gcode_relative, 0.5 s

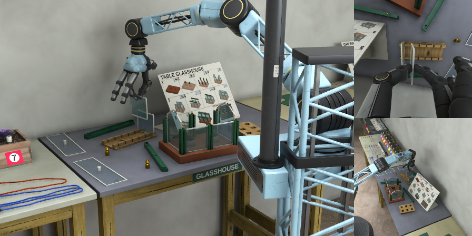R 773 510 189, -1 3 -100, -61 80 3, 0, tips 0 -12 175, 30 105 171, 0 9 177, -30 106 171. Base. Camera -1418 648 792, 94 -13 -31, -14 -99 -1

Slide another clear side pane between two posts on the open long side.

G91 G1 X-17.4 Y-45.9 Z36.7 A-0.3 B-0.5 C-18.6 S0.0
M100 (index) 0.0 -7.3 3.6
M100 (ring) 0.0 -5.5 3.6
